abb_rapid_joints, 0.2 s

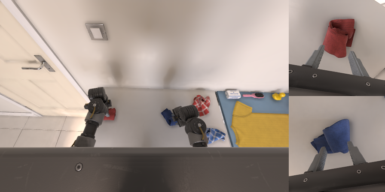R joints -7 -2 -2 100 -13 -81 -95, 401 -204 826, 20 8 -98, -92 -34 -21, 52. L joints 7 1 -9 90 20 -96 89, 452 243 847, 0 0 -100, 98 17 0, 60. Torso joints 939. Base. Head 0 60. Camera 117 0 1618, 50 0 -87, 0 -100 0
T_ROB_R: MoveAbsJ [-7.4,-1.7,-2.1,99.9,-13.3,-80.9,-95.1], vmax, fine, tool0;
T_ROB_R: g_MoveTo 52.0;
T_ROB_L: MoveAbsJ [6.7,1.1,-8.7,89.7,19.9,-96.3,88.7], vmax, fine, tool0;
T_ROB_L: g_MoveTo 60.1;
Set_torso [939.4];
Set_base [0.0,0.0,0.0];
Set_head [0.0,59.9];

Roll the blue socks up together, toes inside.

T_ROB_R: MoveAbsJ [-7.3,-1.5,-2.7,100.0,-12.2,-81.1,-95.5], vmax, fine, tool0;
T_ROB_L: MoveAbsJ [6.6,1.1,-8.7,89.8,19.9,-96.3,88.7], vmax, fine, tool0;
